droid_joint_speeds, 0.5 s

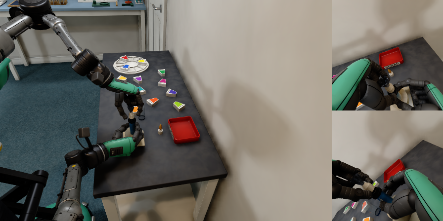R joints 88 15 -119 107 -25 -66 -157, 479 163 879, 33 93 -14, 94 -34 -5, 16, tips 15 30 124, 25 60 126, 6 62 126, -10 43 55, -22 42 51. L joints 130 67 -124 133 55 -59 96, 482 172 932, 9 -25 -96, -97 -23 -3, 17, tips 15 -24 124, 16 -68 125, 7 -42 69, -10 -41 60, -22 -40 55. Torso joints 210. Camera 485 -375 1409, 16 75 -65, 98 -17 4

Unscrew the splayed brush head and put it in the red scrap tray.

[0.00, 0.00, 0.00, 0.00, 0.00, 0.00, -0.01, 0.99, 0.000, 0.000, 0.000, 0.000, 0.000, 0.000, 0.000, 0.000, 0.000, 0.000, 0.000, 0.000, 0.000, 0.000, 0.000, -0.20, 0.09, 0.19, -0.52, 1.58, 0.52, -2.65, 0.82, 0.000, 0.000, 0.000, 0.000, 0.000, 0.000, 0.000, 0.000, 0.006, 0.000, 0.000, 0.006, 0.000, 0.001, 0.006, -0.001]
